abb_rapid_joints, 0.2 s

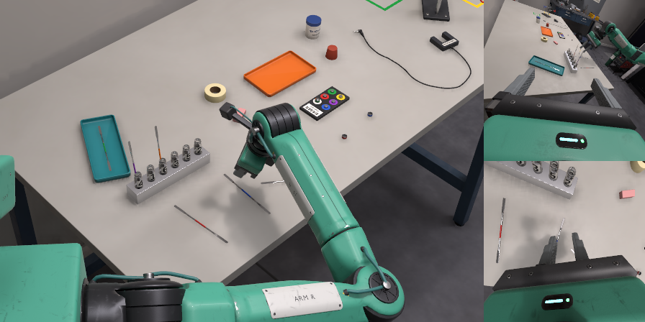R joints 34 64 -23 103 -104 80 -43, 604 -437 72, 39 24 -89, 86 -43 26, 30. L joints 45 43 -29 108 -76 57 -24, 606 129 226, 26 -93 -27, -93 -31 17, 110. Torso joints 586. Camera -580 -295 1275, 70 -8 -71, -8 -100 3
T_ROB_R: MoveAbsJ [33.8,64.5,-23.2,103.4,-104.3,80.1,-43.3], vmax, fine, tool0;
T_ROB_R: g_MoveTo 29.8;
T_ROB_L: MoveAbsJ [44.9,43.0,-28.9,108.4,-76.3,57.5,-24.1], vmax, fine, tool0;
T_ROB_L: g_MoveTo 110.0;
Set_torso [585.8];

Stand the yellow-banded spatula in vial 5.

T_ROB_R: MoveAbsJ [39.7,63.3,-27.8,99.4,-106.7,87.7,-50.3], vmax, fine, tool0;
T_ROB_L: MoveAbsJ [44.8,43.0,-28.8,108.4,-76.3,57.5,-24.2], vmax, fine, tool0;
